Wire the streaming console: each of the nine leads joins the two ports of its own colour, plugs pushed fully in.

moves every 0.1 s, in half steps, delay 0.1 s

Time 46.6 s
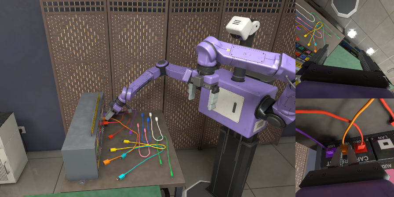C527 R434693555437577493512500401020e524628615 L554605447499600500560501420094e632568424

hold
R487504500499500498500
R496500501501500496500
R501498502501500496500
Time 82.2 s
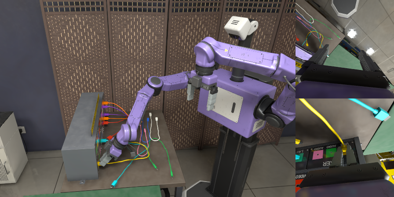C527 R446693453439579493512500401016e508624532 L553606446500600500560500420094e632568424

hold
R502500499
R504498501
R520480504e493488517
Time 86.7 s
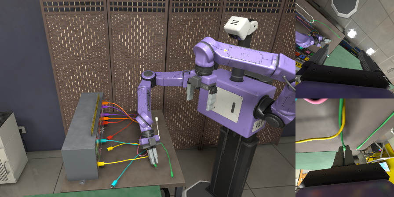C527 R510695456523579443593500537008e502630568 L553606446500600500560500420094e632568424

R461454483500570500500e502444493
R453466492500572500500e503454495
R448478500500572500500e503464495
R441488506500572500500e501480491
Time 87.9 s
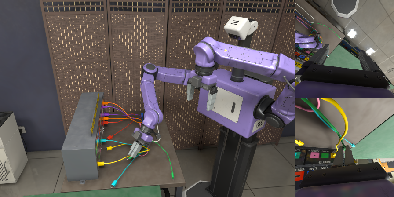C527 R480687459450579463560500420008e502615559 L553606446500600500560500420094e632568424

R385502534500570500500e504504459
R380512533500562500500e504512459
R391524528500552500500e505522461
R415532516501532502500
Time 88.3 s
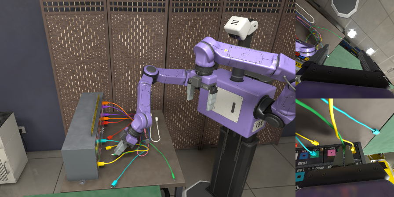C527 R460688465440579487522500402008e503616552 L553606446500600500560500420094e632567424

R440532504
R466520498
R487510500
hold
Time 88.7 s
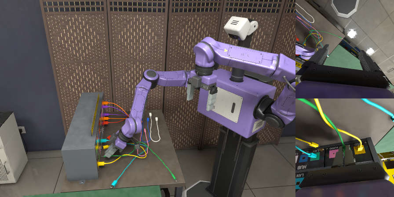C527 R450692466438579493512501401008e503620546 L553606446500600500560500420094e632568424

hold
R500500500
hold
R495500497
R492500496
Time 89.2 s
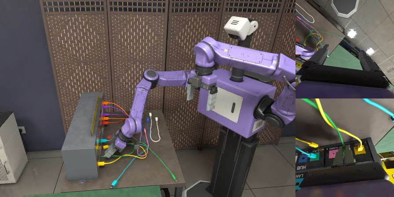C527 R450693466438578493512501401008e503620547 L553606446500600500560500420094e632568424

R489500497
R487500498
R482500497498500501500
R480500498499500503500
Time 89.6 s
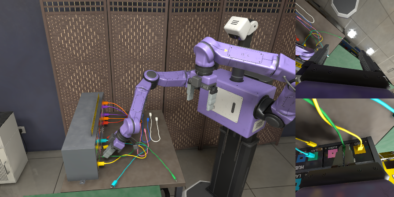C527 R448693466438578493512501401008e504621546 L553606446500600500560500420094e632568424

R479500498499500498500
R476500497500500494500
R474504496500500500500
R472508496499500511500
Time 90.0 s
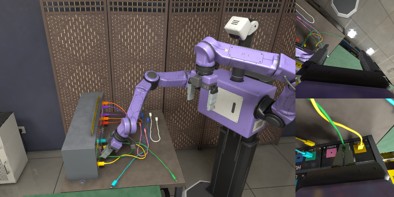C527 R445693465441580493512500401008e504622544 L553606446500600500560500420094e632568424

R470508497499500509500
R466508498499500496500
hold
R466508498499502498500
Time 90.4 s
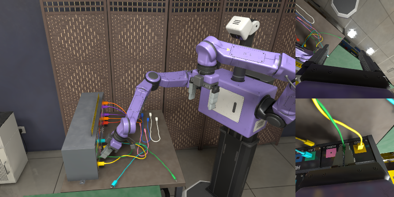C527 R445693465442581493512500401009e504623543 L554605447499600500560501420094e632568424

hold
hold
hold
R487504500499500509500
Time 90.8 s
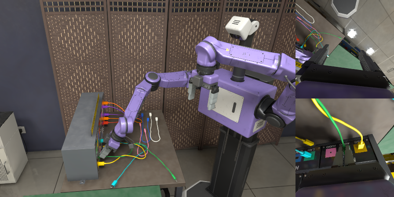C527 R444693465443582493512500401008e504623542 L554605447499600500560500420094e632568424

R498498501497500511500
R503498501497500511500
R504498501500500506510
hold
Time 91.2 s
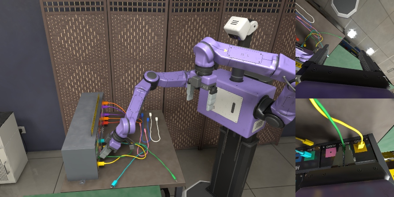C527 R444693465439579493511500401008e504621544 L552606446500600500560500420094e632568424

hold
hold
R504498501
R523480501e497492518
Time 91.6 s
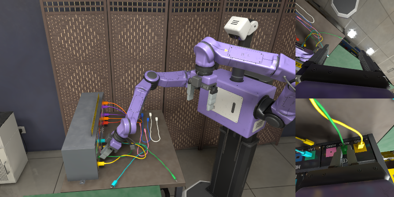C527 R444692465439579493511500401018e504621544 L553606446500600500560500420094e632568424

R547460502500496500500e496476526
R573458492500474500500e493472544
R591474482500452500500e492476555
R602492472500436500500e492488555
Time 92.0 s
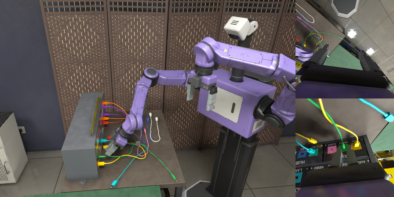C527 R453687464439579488520500402018e503618548 L553606446500600500560500420094e632568424

R608500469500430500500e493496552
R609500466500428500500e495500545
R611500465500426500500e497500543
R611500467499426498500e498502534
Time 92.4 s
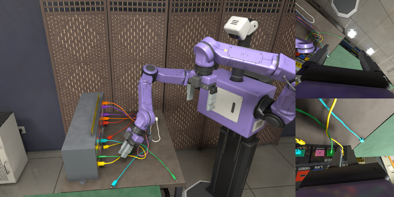C527 R472686459450578464559500419018e502616557 L553606446500600500560500420094e632568424

R612502469499426498500e498506528
R612502469499428498500
R614504471500428500500
R614502471500426500500
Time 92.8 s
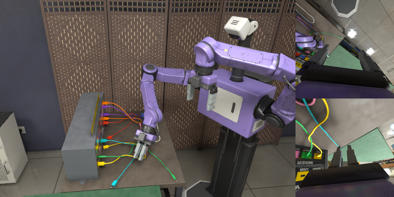C527 R492687453471579445588500453018e502617562 L553606446500600500560500420094e632568424

R615502472500426500500e500506492
R615500472499426498500e500508485
R616502474499428498500e499514477
R614502477499428498500e501516468
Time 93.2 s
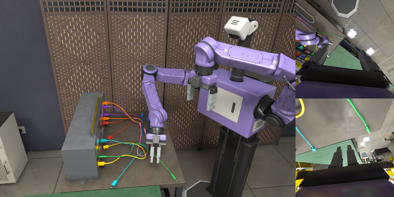C527 R513687448498579438600500497018e502618561 L553606446500600500560500420094e632568424

R609508481500430500500e500526466
R585522484500444500500
R560538490500462500500
R530534495
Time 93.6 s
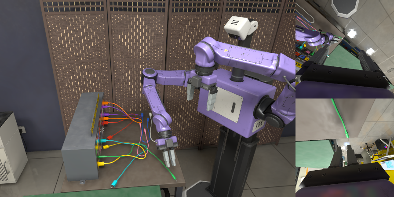C527 R531689444521579442594500535018e502621555 L553606446500600500560500420094e632568424

R512518498
hold
hold
hold
R500522500500498500500
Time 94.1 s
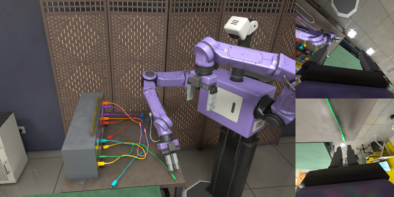C527 R533693444524579443592500539018e502624553 L553606446500600500560500420094e632567424

R502542499500496500500
R503554497
R503546495
R503532497
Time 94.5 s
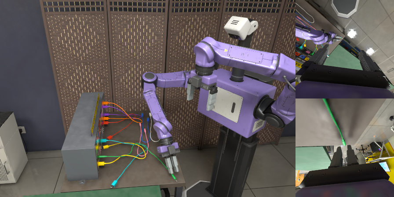C527 R533698444525579444591500541018e502627552 L553606446500600500560500420094e632568424

R499518498498500501481
hold
hold
hold
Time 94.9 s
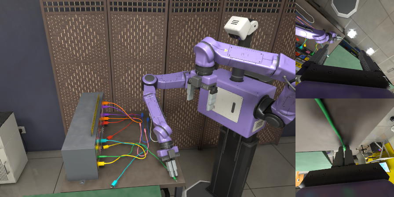C527 R534702443525578443591500541008e502629551 L553606446500600500560500420094e632567424

R499498503
R493476511502506499500e497486516
R483446520502516499500e494468535
R469414529500536500500e495442550
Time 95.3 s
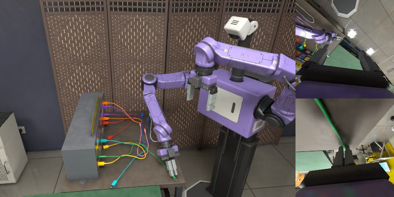C527 R533701444524578443592500539008e502628551 L553606446500600500560500420094e632568424

R458398534500552500500e500426552
R451394536500564500500e503424558
R449396539500568500500e508430554
R445398538500570500500e512438545
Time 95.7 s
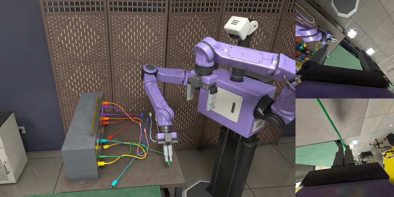C527 R525683450505578438600500509008e502617561 L553606446500600500560500420094e632568424

R439404538500570500500
R430426532502572499500
R425450528502572499500
R417472522502572499500
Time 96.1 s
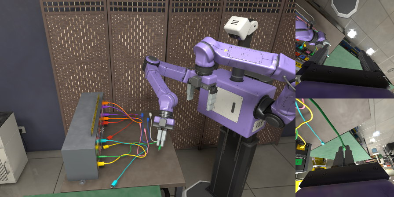C527 R514667457479578442594499466008e504606568 L553606446500600500560500420094e632568424

R409486518500570500500e507478481
R407492517500570500500e506482473
R407496518500570500500e506482467
R409494518500570500500e510478457
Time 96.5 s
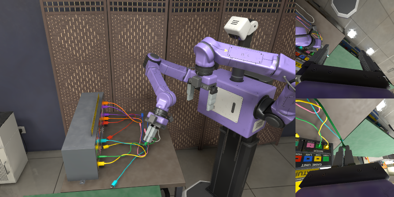C527 R498665460457579456571499429008e506601565 L553606446500600500560500420094e632568424

R409494512500568500500e510480451
R401496499501560502500e508490445
R390496484501550502500e506502437
R382498470500540500500e505514429
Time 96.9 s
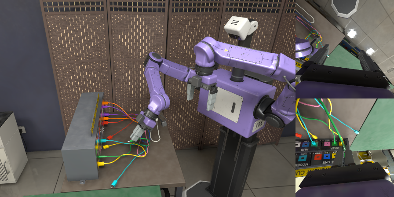C527 R481664462443579477537499407008e507598557 L553606446500600500560500420094e632568424

R381502462500534500500e506526425
R392516463500528500500e506536425
R406532468500522500500e506544431
R426538479500514500500e504542446
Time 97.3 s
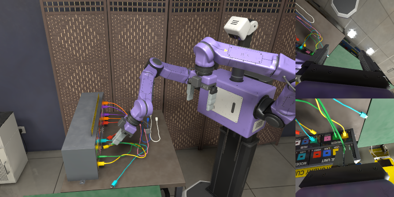C527 R461665456440579490516500401008e508602544 L553606446500600500560500420094e632568424

R446536488e503534468
R469522493499500503500e500520487
R487510498e497512497
hold
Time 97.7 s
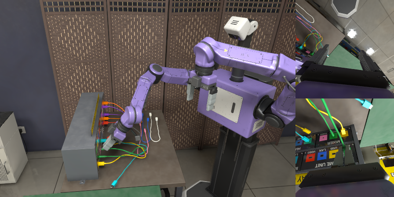C527 R451671454439579493512500401008e509608536 L553606446500600500560500420094e632568424

hold
hold
R497500497500502500500
R492500496
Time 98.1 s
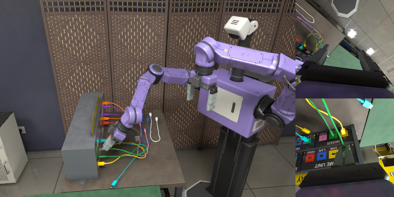C527 R451671454439579492512500401008e508609537 L553606446500600500560500420094e632567424

R489500497
R487498498500502500500
R485500498
R480500498499500503500
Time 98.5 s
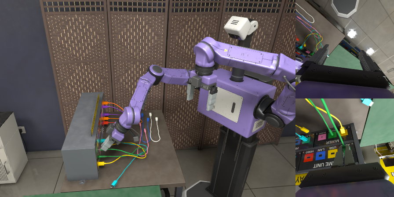C527 R449670453439579493511500401008e509610535 L553606446500600500560500420094e632567424

R478500496499500498500
R476498497500500494500
R474502496500500500500
R474508496499500511500
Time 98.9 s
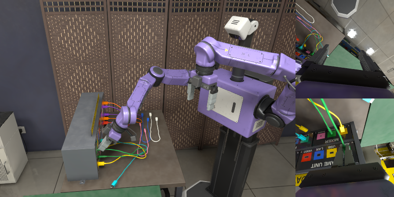C527 R447670453441581494510499401008e509611533 L553606446500600500560500420094e632567424

R472510496499500509500
R468510497499500496500
R468510497500498492500
R472510496
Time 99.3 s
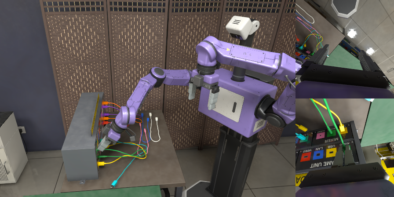C527 R446671453442581494510500401008e510612532 L554605447499600500560501420094e632567424

hold
hold
hold
R489502497499500509500
R498498501497500511500
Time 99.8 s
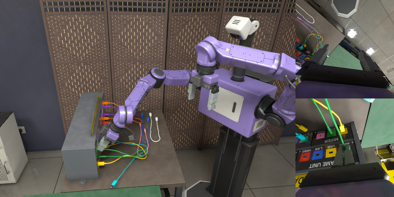C527 R445671453443582494511500401008e510613531 L554605447499600500560500420094e632567424

R502498499
R504498501497500505510
hold
hold
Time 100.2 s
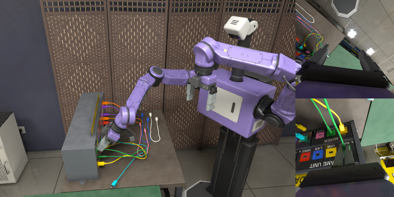C527 R445671453440579493511499401017e509611533 L552606446500600500560500420094e632567424

hold
R504496501
R520480502
R539462511500500500497e497470524
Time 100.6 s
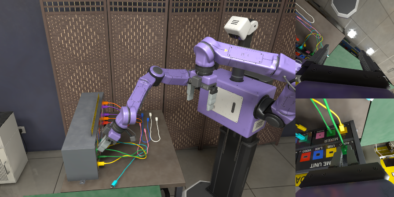C527 R446670453439579493511499401018e509610534 L553606446500600500560500420094e632567424

R548462539e490462555
R545476572e483464585
R537498599502498499500e480470605
R531516612e483480612
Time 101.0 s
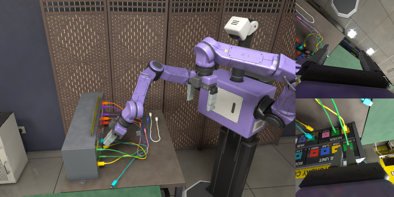C527 R453665458439579492511499401015e508604542 L553606446500600500560500420094e632568424

R525536614502498499500e486496609
R521548609502498499500
R515562602502498499500
R512570599
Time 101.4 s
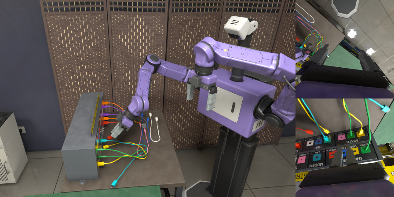C527 R458669478439579492513499401015e505602562 L553606446500600500560500420094e632567424

R511574597501498497500
R513572594499496498500e504540587
R511562582e507540577
R508552567500498500500
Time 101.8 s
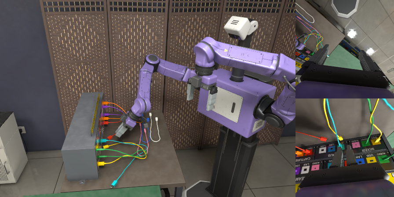C527 R461682495439579491514500401015e505607578 L553606446500600500560500420094e632567424

R504532541
R503514518
hold
hold
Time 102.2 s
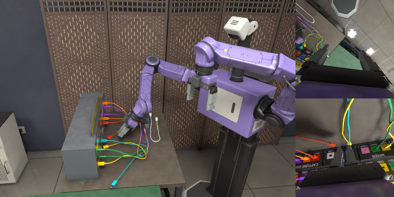C527 R462689504439579490516499401015e507612586 L553606446500600500560500420094e632568424

hold
R494520500
R489542499502498499500
R485558498
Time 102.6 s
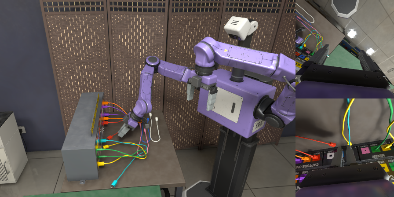C527 R462689504439579490515500401015e507612586 L553606446500600500560500420094e632568424

R486558496
R489550497
R494542500
R498526501
